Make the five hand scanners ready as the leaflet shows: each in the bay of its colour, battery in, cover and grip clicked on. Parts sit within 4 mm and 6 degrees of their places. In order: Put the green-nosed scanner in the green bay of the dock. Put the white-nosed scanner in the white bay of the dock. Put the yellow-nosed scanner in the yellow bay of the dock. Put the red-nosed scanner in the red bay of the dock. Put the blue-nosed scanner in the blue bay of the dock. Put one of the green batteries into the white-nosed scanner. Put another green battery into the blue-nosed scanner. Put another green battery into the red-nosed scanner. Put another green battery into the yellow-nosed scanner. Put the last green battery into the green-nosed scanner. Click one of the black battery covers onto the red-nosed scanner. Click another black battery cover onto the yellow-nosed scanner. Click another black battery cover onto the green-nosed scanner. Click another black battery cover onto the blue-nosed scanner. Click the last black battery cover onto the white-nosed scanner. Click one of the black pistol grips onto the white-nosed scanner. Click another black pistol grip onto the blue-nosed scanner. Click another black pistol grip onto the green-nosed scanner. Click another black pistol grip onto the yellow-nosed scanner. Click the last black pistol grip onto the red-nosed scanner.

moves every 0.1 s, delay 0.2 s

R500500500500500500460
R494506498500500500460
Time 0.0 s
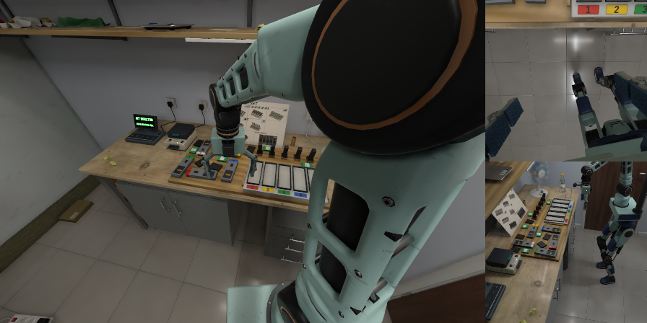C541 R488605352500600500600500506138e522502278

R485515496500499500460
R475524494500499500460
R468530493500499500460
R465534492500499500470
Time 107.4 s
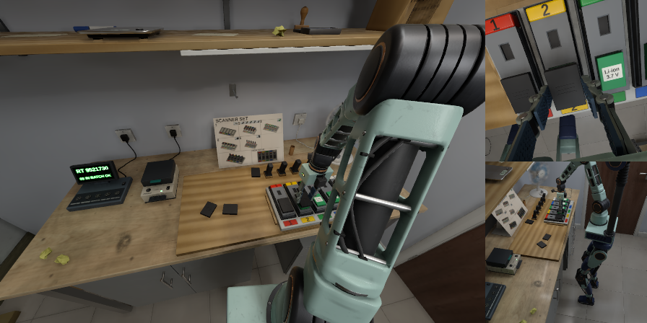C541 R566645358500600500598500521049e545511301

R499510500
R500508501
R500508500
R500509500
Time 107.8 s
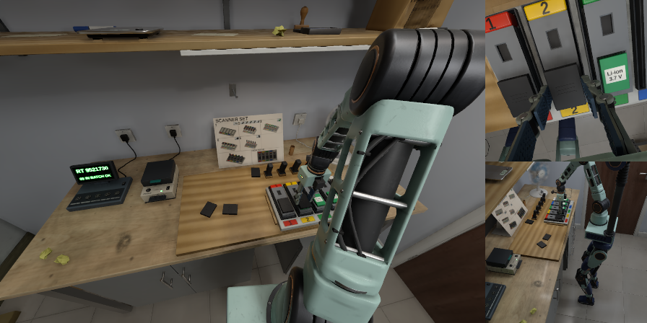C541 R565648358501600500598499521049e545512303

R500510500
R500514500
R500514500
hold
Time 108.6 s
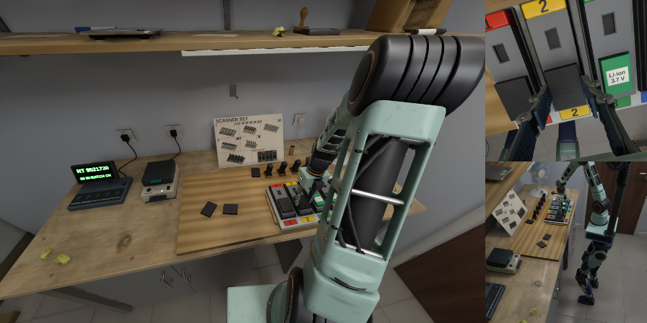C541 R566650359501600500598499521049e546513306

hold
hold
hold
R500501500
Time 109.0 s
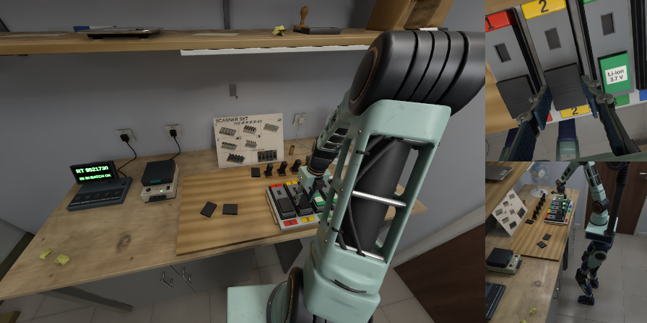C541 R565648358501600500598499521049e545512303

R500504500500501500510
hold
hold
hold
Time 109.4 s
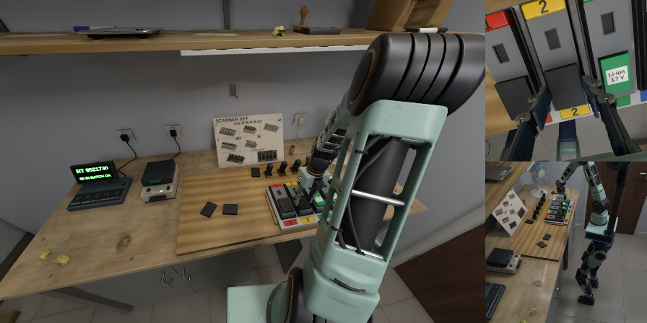C541 R565650358501600500598499520056e545513304

hold
hold
R500491500
R497482500500500500523
R482484500500501500500
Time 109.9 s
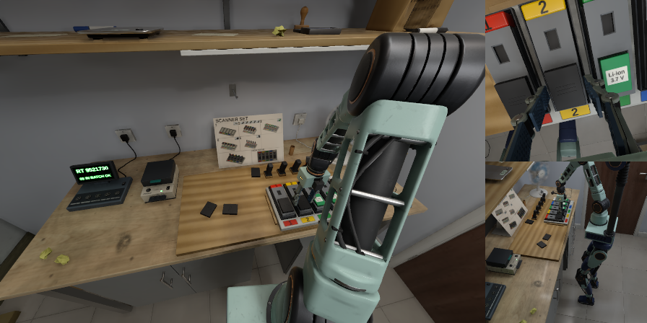C541 R565650358501600500598499520059e545513304

R465493500500502500500
R454498499500504500500
R449499498500504501500
R448500498500504501500
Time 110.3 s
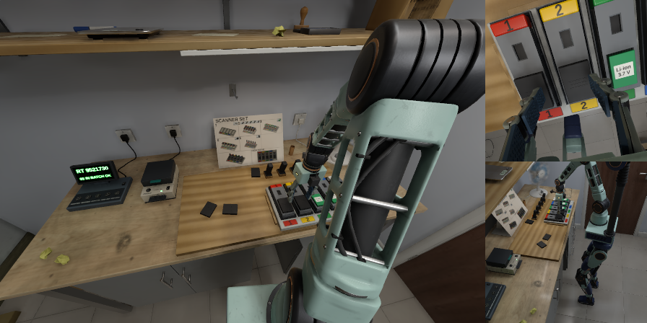C541 R558644358501600500598499519080e541510300

R449501499500504500500
R448503500500504500500
R449505499500504501500
R450509498500504501500
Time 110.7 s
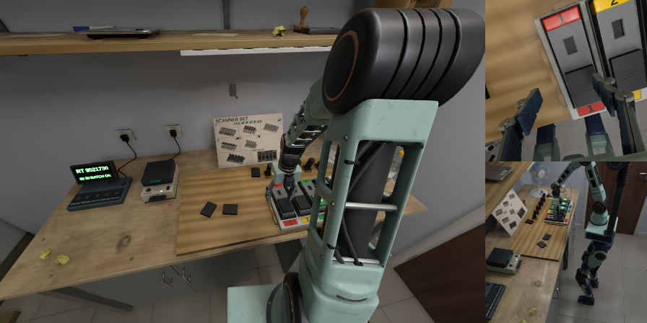C541 R535644358501600501599499512082e532508298

R451513498500504501500
R451515499500504501500
R451515500500504501500
R450515499500504501500
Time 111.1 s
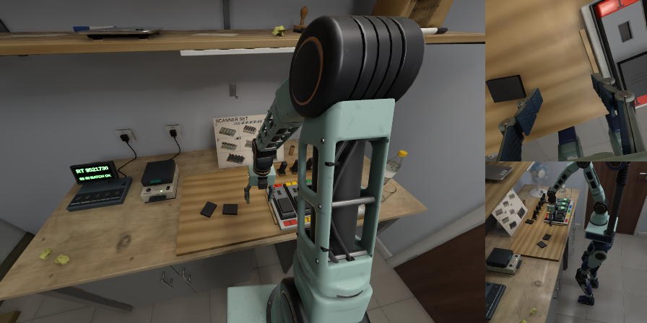C541 R513647357501600501600499506082e524510301

R452515499500504501500
R460514500500503501500
R470512499500502500500
R484507499
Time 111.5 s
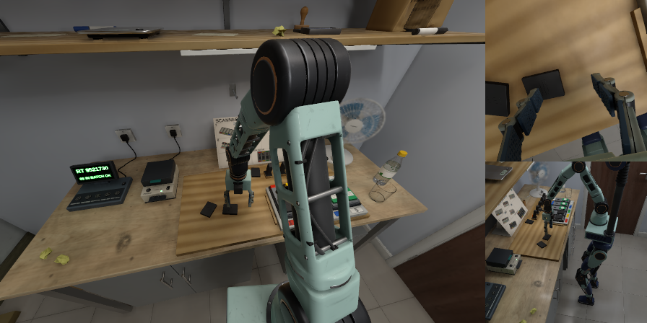C541 R492654356501600500600499500082e513515307

hold
hold
R501500500500500501500
hold
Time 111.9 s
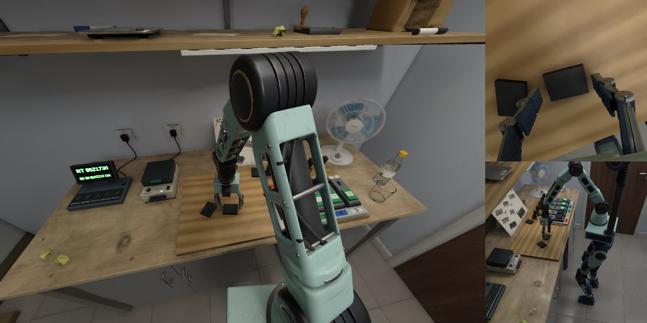C541 R484657356501600500600499498082e507518309

R500501500
R500507500
R500513501
R500512501
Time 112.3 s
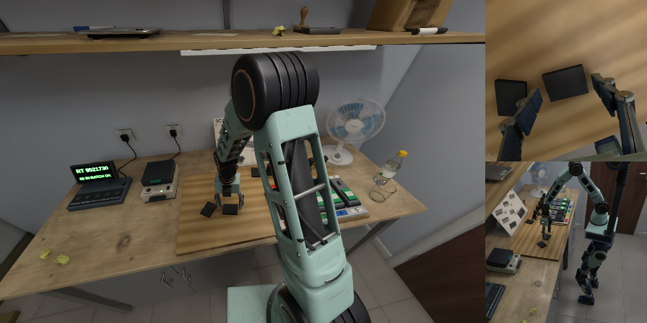C541 R484658356500600500600500498082e508518309

R500507500
R500503500
hold
hold
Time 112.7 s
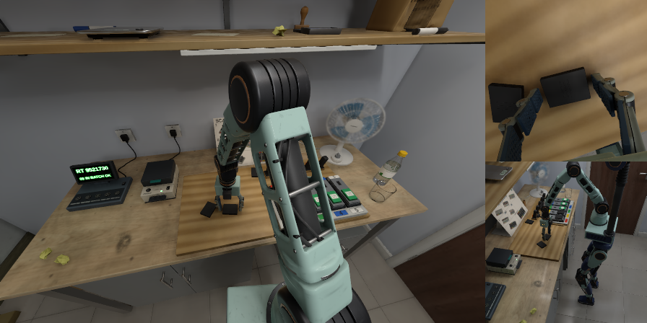C541 R484662356500600500600500498082e507520312

R500500500500500500474
hold
hold
hold
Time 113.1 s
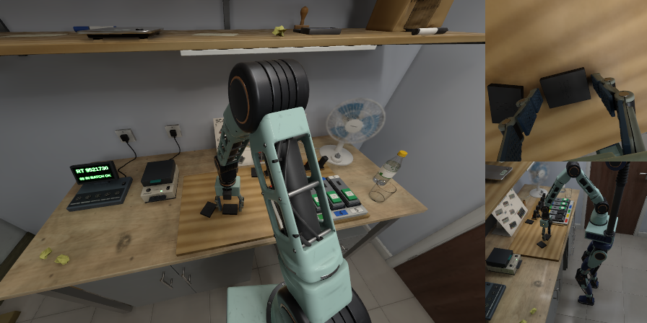C541 R484662356500600500600500498080e506520312

hold
hold
R500498500
R500490500
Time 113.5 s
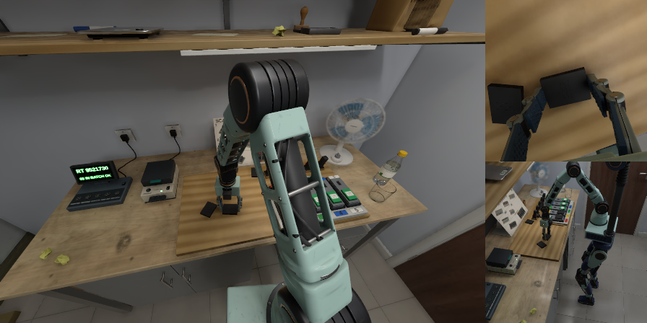C541 R484662356500600500600500498067e506520312

R503482500500501500500
R518480500500507500500
R534482501500513500500
R544483503500516500500
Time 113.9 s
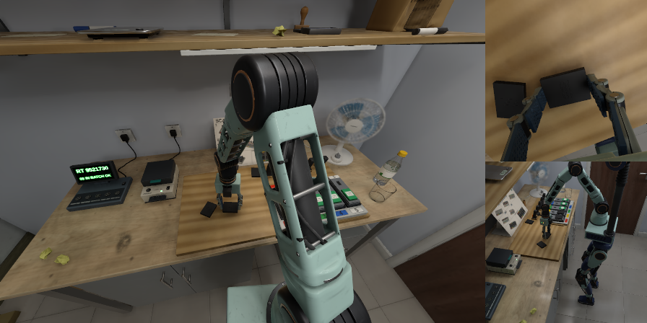C541 R485657356500600500600500496067e508518309

R548484503500518500500
R549484502500519500500
R549484503500519500500
R549485502499519500500
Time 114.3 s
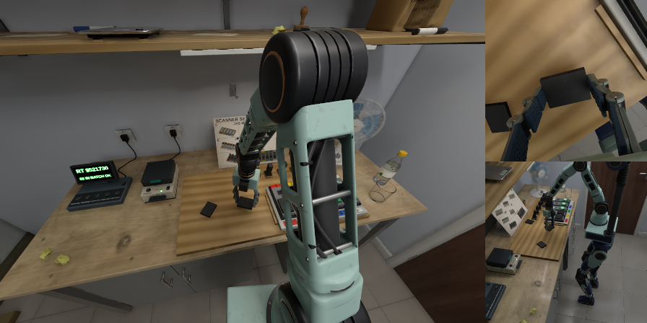C541 R504650357500600501596500471067e517512304

R548487502499519499500
R548491503500518499500
R549496503500518499500
R549499503500519500500
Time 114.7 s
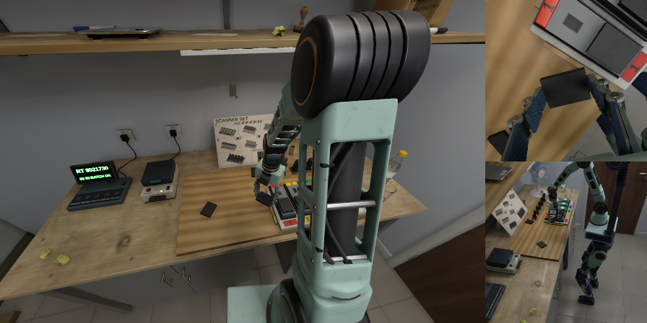C541 R526644359500600500583500445067e524509299

R549500503500519500500
R549500503500518499500
R549500503500518499500
R548500502500519499500
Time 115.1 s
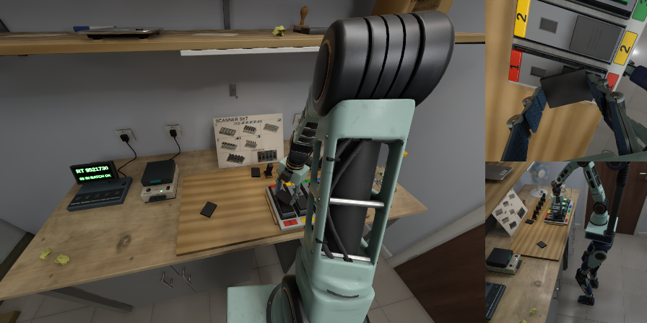C541 R547643360499600500565501424067e530509300

R548500502500518499500
R549500503500518500500
R547501503500518500500
R541504502501516499500
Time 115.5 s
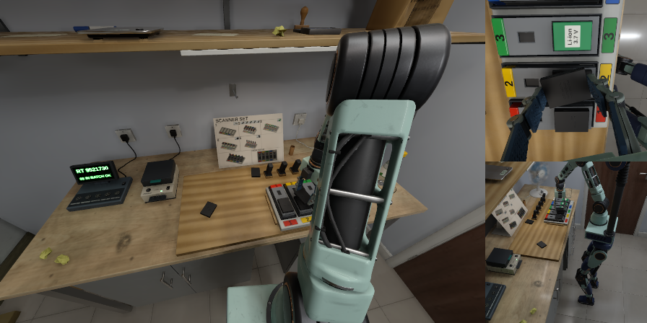C541 R569643361500600500541500409067e537512305

R530507501501512499500
R517505500
R506501501500502499500
hold
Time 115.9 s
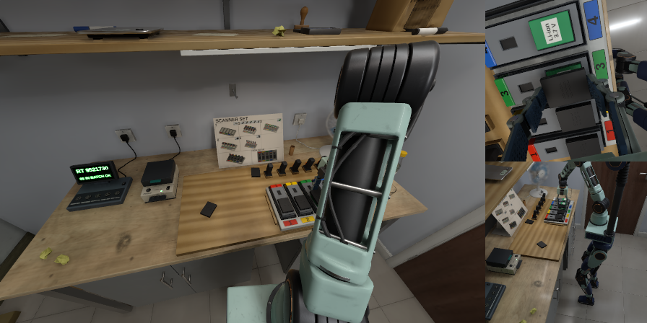C541 R585645362500600501520501402067e543516310

R498500500
hold
hold
R501507500499499503500
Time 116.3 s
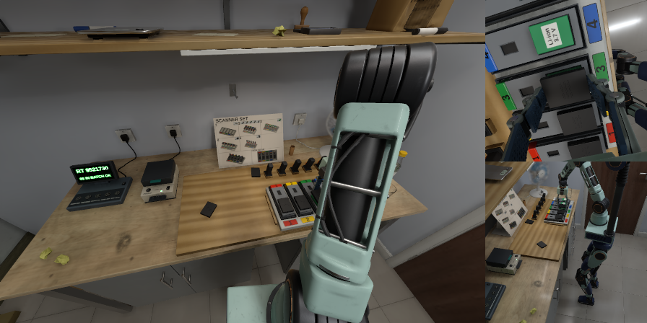C541 R585645362501600500520500402067e543516311

R502513500499499505500
R501513500
R500509499
R499508499
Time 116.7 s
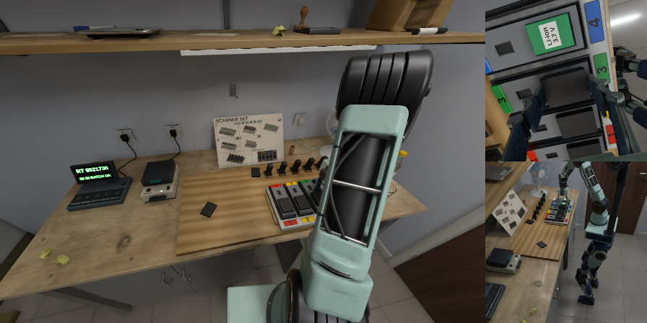C541 R585649362496600499521500402067e546518313

R500509500
R500513500
R500516500
R500517500
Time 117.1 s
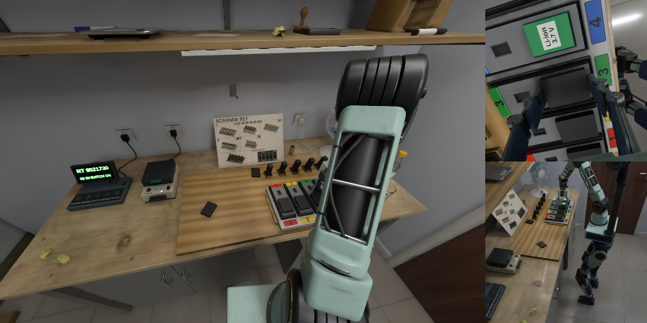C541 R586650362497600500520500402067e547519315

hold
hold
R500505499
R500496499
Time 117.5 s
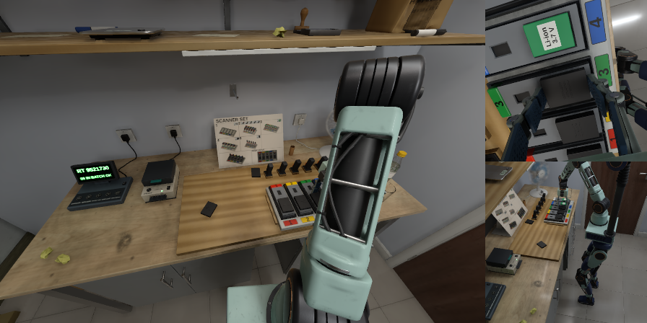C541 R586651363497600499520500402067e547520316

R500494499
R500494500
hold
hold
